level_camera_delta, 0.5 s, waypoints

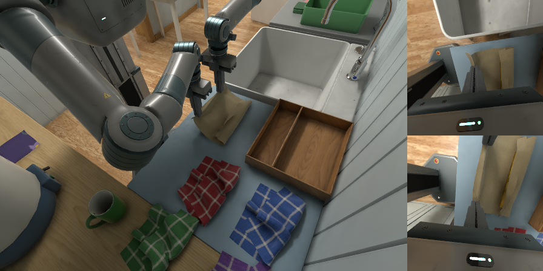R -87 599 551, 0 100 0, 84 0 -54, 2. L 7 602 685, -1 100 0, 84 0 -55, 2. Base. Camera 669, -9 81 59, 99 11 0

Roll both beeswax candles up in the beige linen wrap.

R525457484503500504502 L528467483503500503501 B500500500
